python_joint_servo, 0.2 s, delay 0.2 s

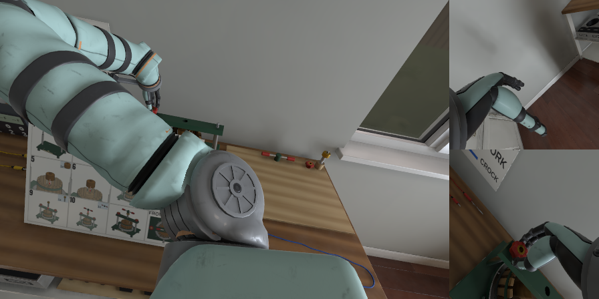R joints 125 34 117 106 -82 -41 -24, 328 -656 1008, 1 1 -100, 11 -99 -1, 28, tips 12 19 104, 18 60 106, 3 58 105. L joints -15 92 49 125 115 -93 62, 396 397 1072, 0 0 -100, -100 0 0, 81, tips 13 10 103, 18 -89 104, 3 -89 105. Torso joints 210. Base. Head -85 38. Camera 87 -86 1344, -3 -79 -62, -98 -9 17
right.servo_j([2.175, 0.598, 2.047, 1.845, -1.428, -0.723, -0.415])
right.gripper.move(0.028)
right.move_thumb(0.012, 0.019, 0.104)
right.move_index(0.018, 0.060, 0.106)
right.move_middle(0.003, 0.058, 0.105)
left.servo_j([-0.265, 1.602, 0.860, 2.184, 2.003, -1.624, 1.077])
left.gripper.move(0.081)
left.move_thumb(0.013, 0.010, 0.103)
left.move_index(0.018, -0.089, 0.104)
left.move_middle(0.003, -0.089, 0.105)
torso.move(0.210)
base.move(0.000, 0.000, 0.000)
head.move(-1.483, 0.663)

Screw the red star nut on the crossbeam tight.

right.servo_j([1.891, 0.491, 1.910, 1.566, -1.878, -1.179, 1.099])
right.gripper.move(0.014)
right.move_thumb(0.015, 0.039, 0.099)
right.move_index(0.017, 0.045, 0.102)
right.move_middle(0.003, 0.053, 0.103)
head.move(-1.482, 0.663)
